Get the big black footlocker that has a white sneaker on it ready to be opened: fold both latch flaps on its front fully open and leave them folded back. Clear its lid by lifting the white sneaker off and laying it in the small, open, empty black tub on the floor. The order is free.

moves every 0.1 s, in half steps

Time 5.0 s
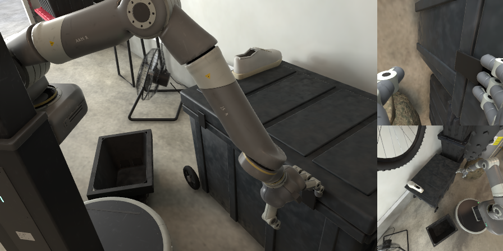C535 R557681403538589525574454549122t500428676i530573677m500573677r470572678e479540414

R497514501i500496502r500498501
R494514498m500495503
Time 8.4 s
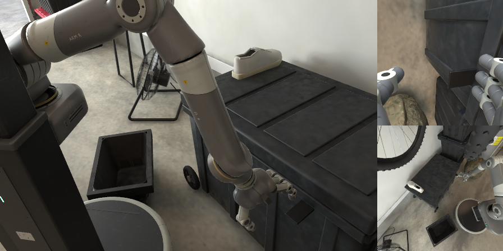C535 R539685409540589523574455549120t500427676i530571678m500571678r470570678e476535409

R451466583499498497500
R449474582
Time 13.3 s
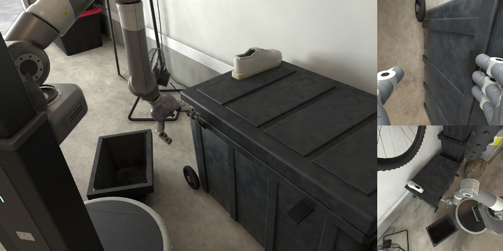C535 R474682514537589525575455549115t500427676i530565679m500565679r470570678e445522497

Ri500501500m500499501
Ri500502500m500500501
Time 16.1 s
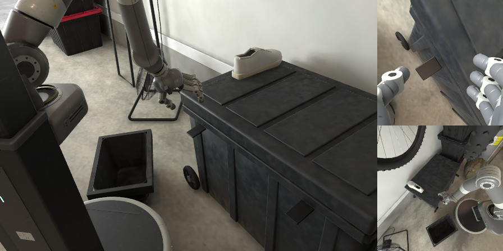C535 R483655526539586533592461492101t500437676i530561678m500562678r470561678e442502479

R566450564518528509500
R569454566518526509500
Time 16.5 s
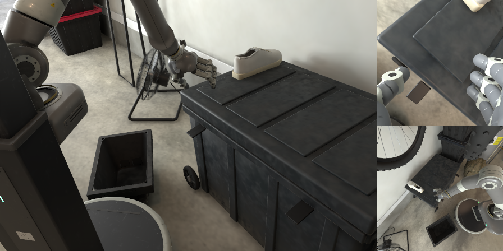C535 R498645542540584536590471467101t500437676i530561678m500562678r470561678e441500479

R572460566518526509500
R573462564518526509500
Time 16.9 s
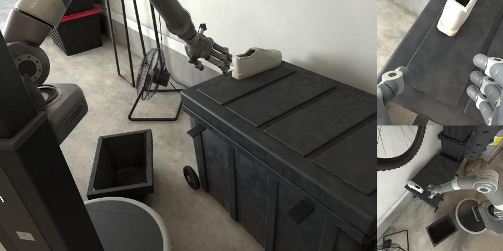C535 R514637556541583539583485446101t500437676i530561678m500562678r470561678e440504484

R574464565517528511500
R573464567518528509500
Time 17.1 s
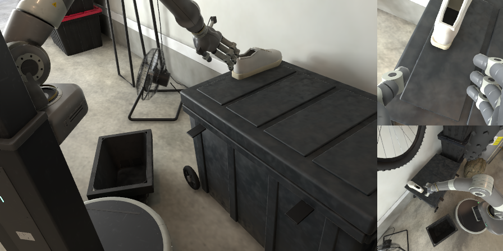C535 R522633564541582540577492437101t500437676i530561678m500562678r470561678e438507490

R573466567518528509500
R575472568517528511500
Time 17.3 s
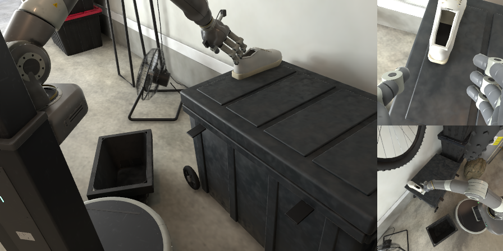C535 R531629571541582540570500428101t500437676i530561678m500562678r470561678e437513497

R575476572517528511500
R564482566515526510500
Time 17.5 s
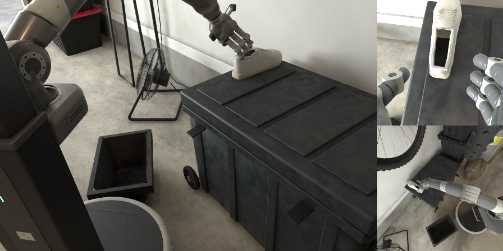C535 R538627580541582541562508422101t500437676i530561678m500562678r470561678e437521503

R550490552512520508500
R532496531508512503500
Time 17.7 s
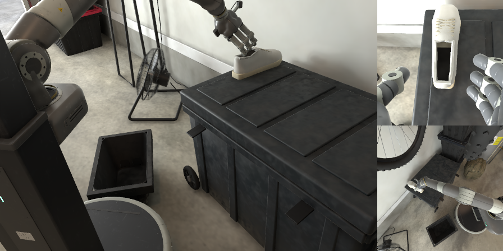C535 R543626585541581541556512418101t500437676i530561678m500562678r470561678e438529507

R514500512
hold
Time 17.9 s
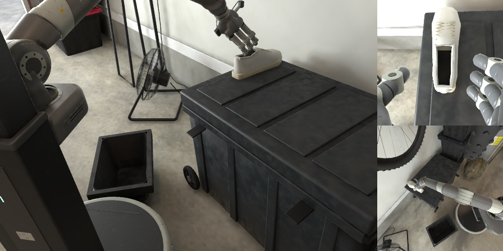C535 R544626585542581541555513418101t500437676i530561678m500562678r470561678e439531508

hold
R500504500500500500500i500499500m500499500r500499500
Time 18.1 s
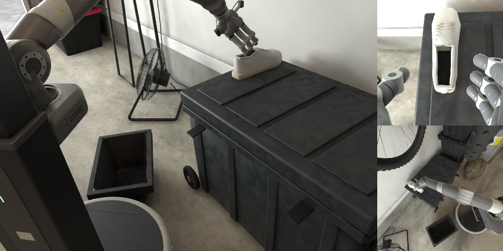C535 R544626585542581541555513418101t500437676i530561678m500562678r470561678e439531508

R505518503t500504500i500495500m500495500r500495500
R513536506498498499500
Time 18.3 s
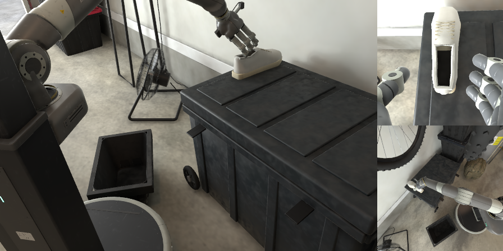C535 R545629586542581541555513418098t500438676i530559678m500559678r470559678e439532508

R521556509i500495500m500495500r500495500
R524566511499496497500t500503500i500495500m500495500r500495500
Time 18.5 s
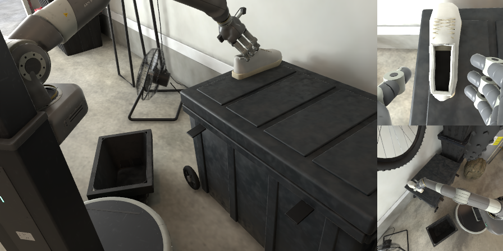C535 R547636587542581540556512418093t500440676i530556678m500557678r470556678e442538509

R523564513499496497500i500495500m500495500r500495500
R522558514499498497500t500502500i500495500m500495500r500495500
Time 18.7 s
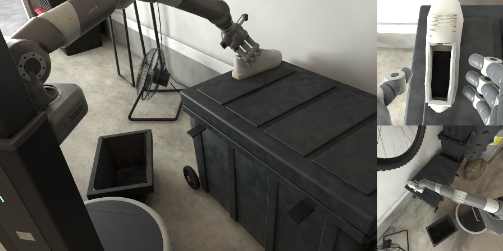C535 R550642589542581541557511419089t500441676i530553678m500554678r470553678e445546509

R522550514t500503500i500495500m500495500r500495500
R519544515t500504500i500495500m500495500r500495500
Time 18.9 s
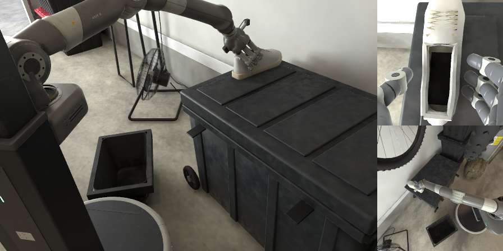C535 R552648590542581540557510419085t500442676i530551678m500551678r470550678e447554509

R516534513i500495500m500495500r500495500
R511524509t500504500i500495500m500495500r500495500
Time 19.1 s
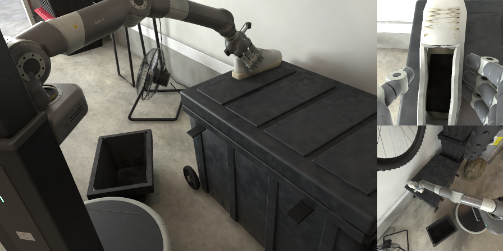C535 R553652592542581540557510419080t500444676i530548678m500548678r470547678e449560509

R506512506t500504500i500495500m500495500r500495500
Rt500504500i500495500m500495500r500500501
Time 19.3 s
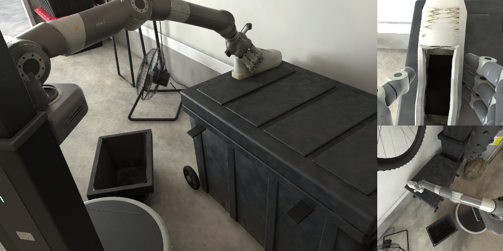C535 R554652592543581540557510419076t500447676i530545678m500545678r470546678e450563509

Rt500505500i500495500m500495500r500501500
Rt500505500i500499500m500501500r500501500
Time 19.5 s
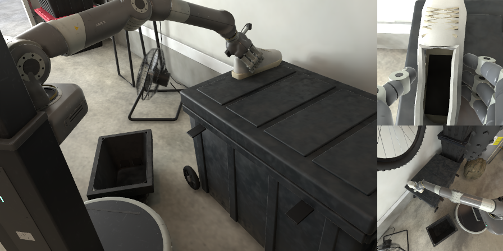C535 R554652592543581540557510419072t500449676i530544678m500544678r470547678e450563509

R499502502t500505500m500501500
Rt500505500i500501500
Rt500505500
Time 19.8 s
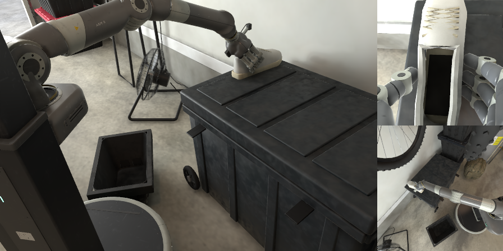C535 R554652592543581541557510419069t500453676i530545678m500546678r470547678e450563509

Rt500505500
Rt500505500
Rt500501500
Rt500509498i500494499m500494499r500494499
Rt500519496i500489499m500489499r500489499
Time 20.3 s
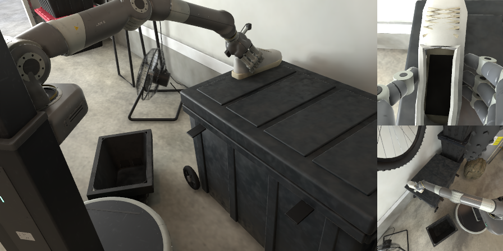C535 R554652592543581541558510419066t500456676i530545678m500546678r470547678e449563509

R500498500500498500500t500526493i500485498m500485498r500485498
R497484498497492498500
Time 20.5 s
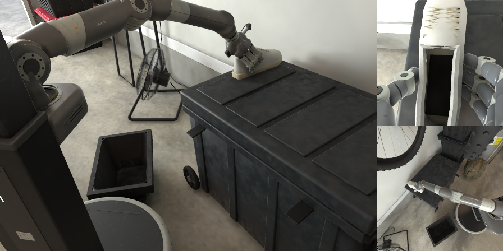C535 R554652592543581541558510419062t500458676i530543678m500544678r470545678e450563509

R489466498496484495500t500526493i500484498m500485498r500484498
R467450500497480493500i500484497m500484497r500484498
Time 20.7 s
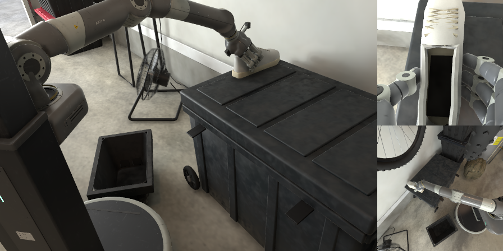C535 R553650592542581542563508422058t500461675i530541678m500542678r470544678e449558509

R444446494495478492500r500484498
R423450493495478492500
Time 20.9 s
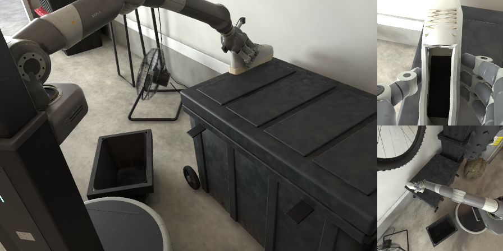C535 R547644591540580544569504428053t500463675i530539678m500540678r470542678e446547509

R410458492497480493500
R400468492496482495500t500523494i500486498m500485498r500484498
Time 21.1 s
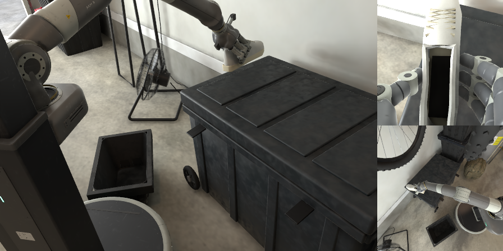C535 R537640590539580546575502433050t500465675i530537678m500538677r470541677e442534507

R397474490496484495500
R398482488496484495500i500486497m500486497r500484497
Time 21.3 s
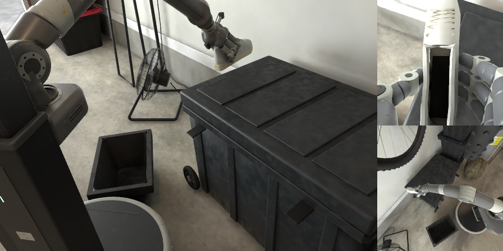C535 R525637589538580547579499438047t500466675i530535678m500537678r470539678e438524504

R399488487496486495500
R398494488497488498500
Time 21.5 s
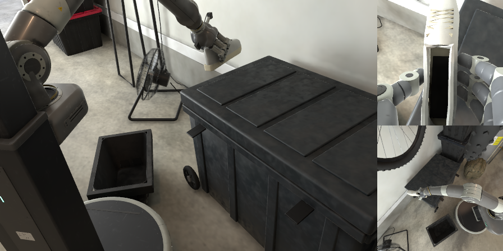C535 R514636588537580548582496443045t500467675i530534678m500535677r470538677e435517501

R396500487497486498500
R399504487497486498500
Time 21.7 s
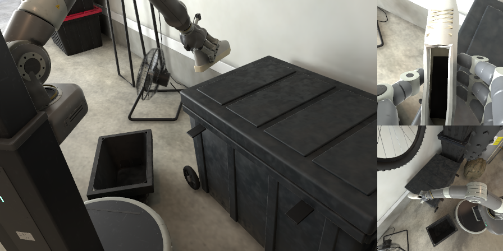C535 R502636586535580549585495447044t500468675i530533678m500535677r470538677e433511498

R400508485497488498500
R397516486497488498500t500522494i500487497m500486498r500485498
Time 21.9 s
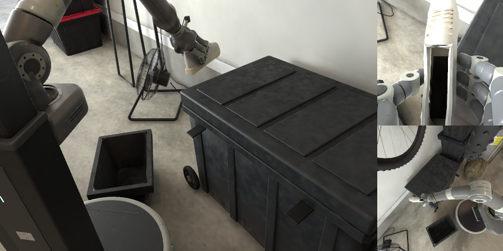C535 R491637584534580549587493452043t500468675i530533678m500535677r470537677e431508496

R400520485498488499500
R404524485498488499500
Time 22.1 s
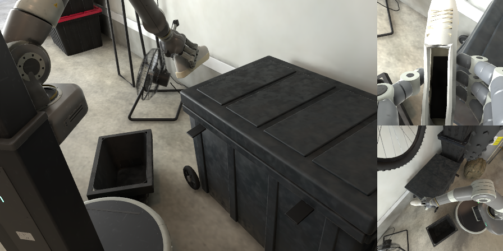C535 R480640583532581550589492456043t500468675i530532678m500534678r470537678e431506494

R404530483497488498500
R404534483497488501500
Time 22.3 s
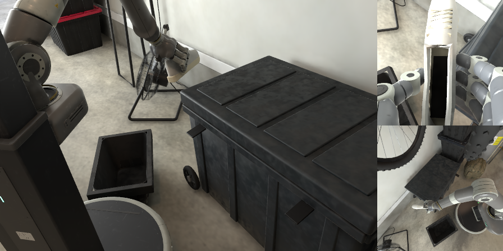C535 R469643581531581550591490460042t500468675i530532678m500534678r470537678e430505494

R407538482497486501500
R410544480497486501500
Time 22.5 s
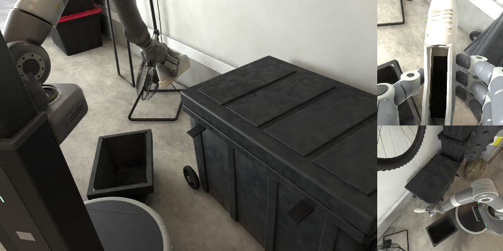C535 R459647578528582550593490465042t500468675i530532678m500534678r470536678e431506494

R411550483497486501500
R415554480497488501500
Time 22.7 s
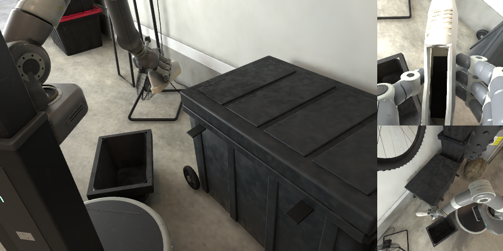C535 R449653576525583550595489470042t500468675i530532678m500533678r470536678e431508496

R418558480497488501500
R420560479497486501500
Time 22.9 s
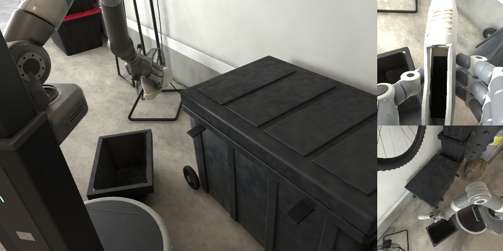C535 R440660574523583550596489475042t500468675i530532678m500533678r470536678e432512500

R423564479497486501500
R427566476496486502500
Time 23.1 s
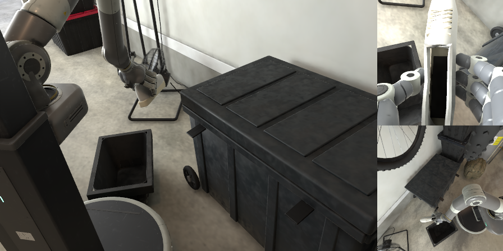C535 R431667572520584550597488480042t500468675i530532678m500533678r470536678e432517503

R429568477498486503500
R432570477498486503500
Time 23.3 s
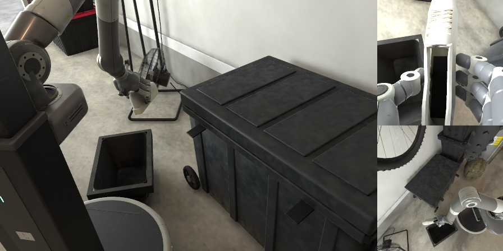C535 R423675569517585549598489485042t500468675i530532678m500533678r470536678e433523507

R432574477498486503500
R433572478498486503500
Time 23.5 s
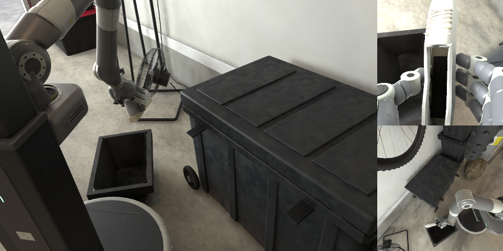C535 R416683567513586549599490491042t500468675i530532678m500533678r470536678e433531511

R436574477498488503500
R436574477498488503500
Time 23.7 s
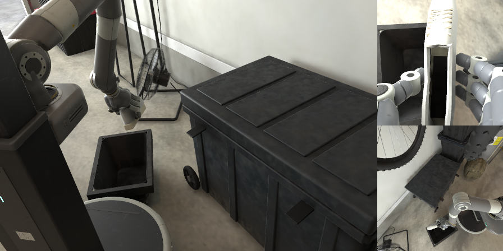C535 R409692564510587548600491496042t500468675i530532678m500533678r470536678e433539515

R434574476498486503500
R436574477497486505500e493580522
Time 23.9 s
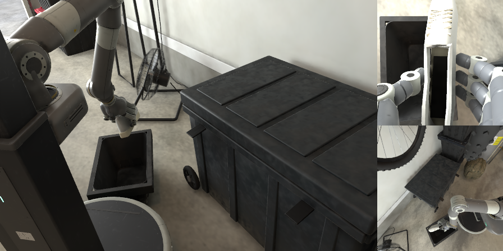C535 R401701562506588548600492501042t500468675i530532678m500533678r470536678e432548518

R437574476497486505500e494584517
R445564478499488504500e494572513
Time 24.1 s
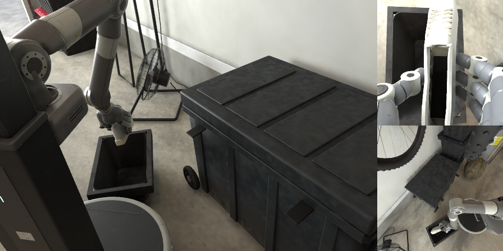C535 R394709559502589546600494506042t500468675i530532678m500533678r470536678e430557520

R456548483499490504500e492556509
R472528489e498534503
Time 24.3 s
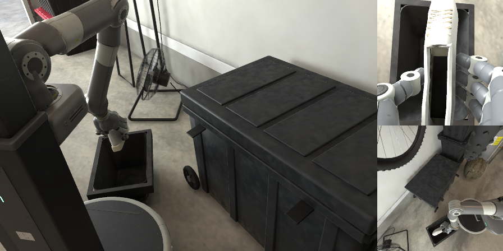C535 R389715557499589546599496510042t500468675i530532678m500533678r470536678e429563522

R489510495e506512499
hold
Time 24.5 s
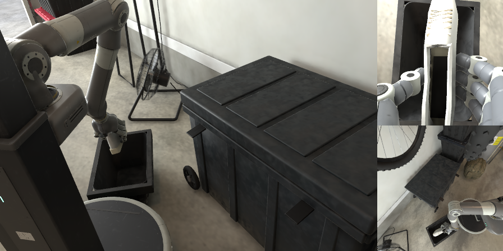C535 R387717556499589545599496511042t500468675i530532678m500533678r470536678e429565522

hold
hold
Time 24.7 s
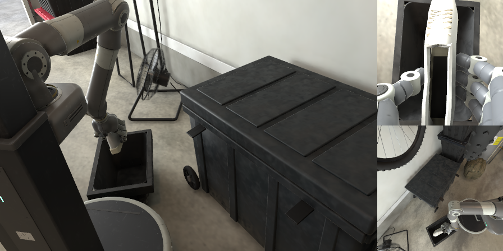C535 R387717556498589545599496511042t500468675i530532678m500533678r470536678e429565522

R501500498
R501510498e501510498
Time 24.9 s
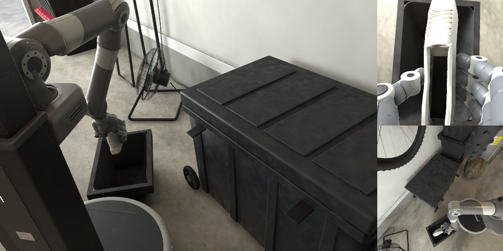C535 R387717556499589545599496511042t500468675i530532678m500533678r470536678e429565522

R500524500
R500534500e504536498
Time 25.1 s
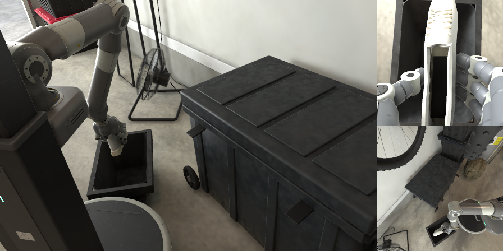C535 R387721556498589545599496511042t500468675i530532678m500533678r470536678e429568522

R500540500e507544497
R499546497e504548498
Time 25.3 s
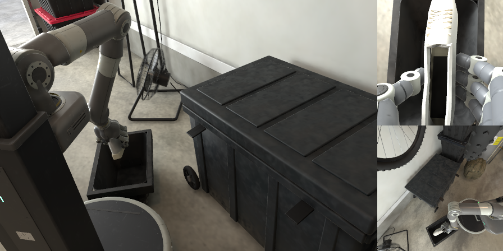C535 R387726556498589545599496511042t500468675i530532678m500533678r470536678e429573522

R500542500e504544498
R500538500e504540498
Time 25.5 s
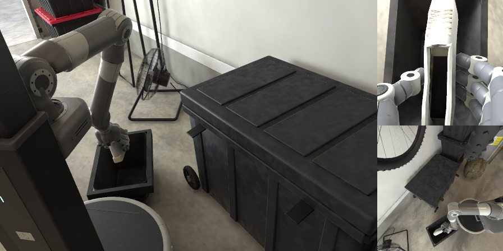C535 R387731556499589545599496511042t500468675i530532678m500533678r470536678e429578522

R500540500e504542498
R500540500e504542498
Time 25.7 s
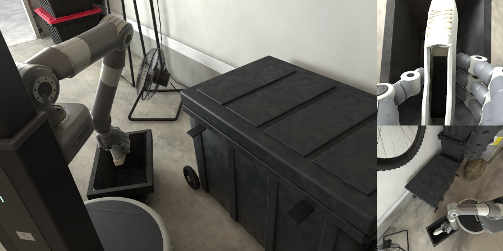C535 R387736556498589545599496511042t500468675i530532678m500533678r470536678e429583522

R500542500e504544498
R500542500e504546498
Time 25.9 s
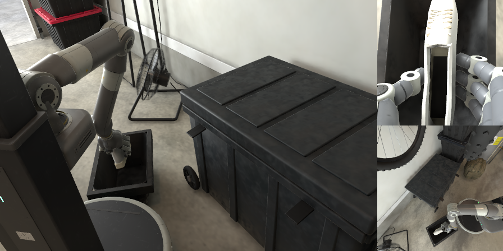C535 R387741556498589545599496511042t500468675i530532678m500533678r470536678e429588522

R500544500e504546498
R500542500e501542498
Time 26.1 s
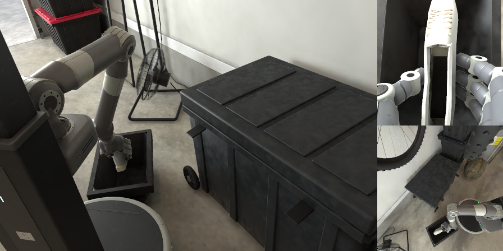C535 R387746557499589545599496511042t500468675i530532678m500533678r470536678e429593522

R500540500e501540498
R500540500e504544498
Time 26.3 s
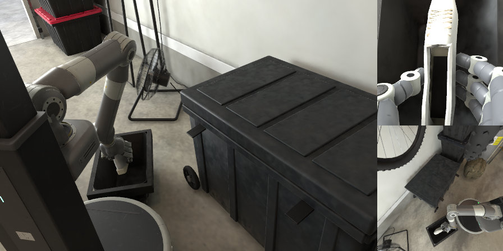C535 R387751557498589545599496511042t500468675i530532678m500533678r470536678e429598522

R501538498e504540498
R501530498e504532498
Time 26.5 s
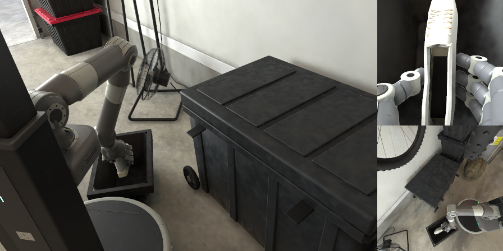C535 R388755556498589545599496511042t500468675i530532678m500533678r470536678e429603522

R500516500e504520498
Re507506497
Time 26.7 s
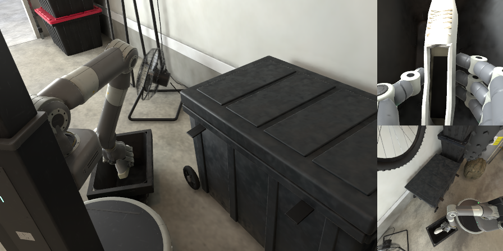C535 R387757556498589545599496511042t500468675i530532678m500533678r470536678e429605522

hold
hold
